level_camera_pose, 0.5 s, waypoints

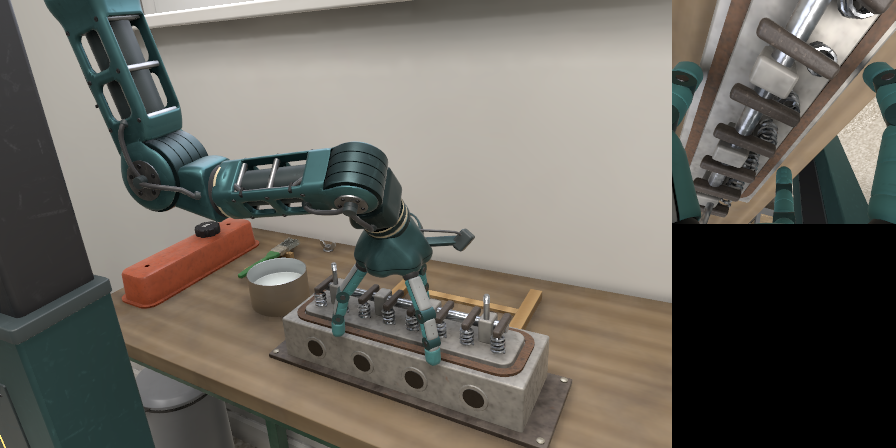R 45 405 625, 0 100 0, -55 0 -83, 146, tips 0 -82 153, 70 40 153, -70 40 153. Base. Camera 498, -4 37 93, 100 10 0
R511601406500600500445500417146t500500500i500500500m500500500 B500500500

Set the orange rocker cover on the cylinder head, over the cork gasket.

R503583412502600496448497415148t500497500i503501499m497501499
